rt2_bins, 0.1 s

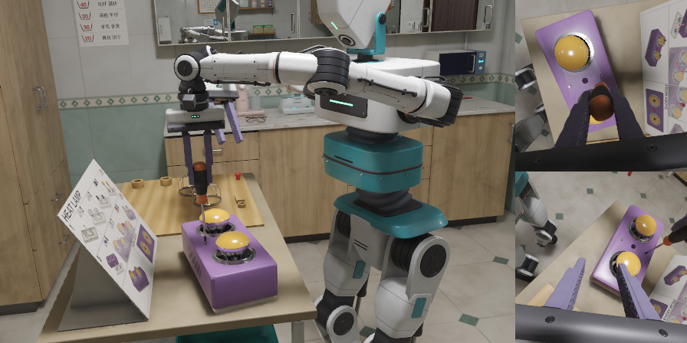R 409 -157 306, -1 57 -82, 97 21 14, 50. L 568 11 268, 0 1 -100, 95 -33 0, 31. Base. Camera 955 1045 625, -44 -85 -30, -88 47 -4

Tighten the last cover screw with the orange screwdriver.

0 128 128 128 128 128 128 156 128 128 126 128 128 109 254 128 128 128
